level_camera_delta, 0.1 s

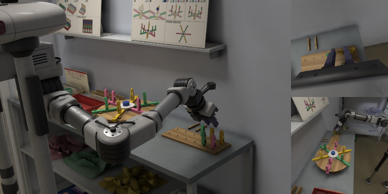R 212 553 1335, 47 78 42, 68 0 -74, 26. Base. Camera 642, -2 31 95, 100 7 0

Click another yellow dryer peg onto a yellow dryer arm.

R500510502 B500500500
